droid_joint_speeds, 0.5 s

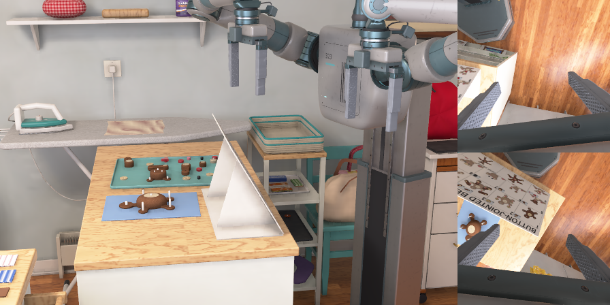R joints 113 5 -84 90 -67 97 -93, 514 87 424, 0 0 -100, 0 100 0, 126. L joints -5 113 23 120 -62 92 -144, 407 457 397, 0 0 -100, 0 100 0, 128. Torso joints 799. Base. Camera 1360 1517 736, -46 -84 -29, -87 48 -1

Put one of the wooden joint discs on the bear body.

[0.01, 0.46, -0.01, 0.43, 0.05, 0.00, 0.33, 0.69, 0.00, 0.00, 0.00, 0.00, 0.00, 0.00, 0.00, 0.00, 0.001, 0.000, 0.000, 0.000]
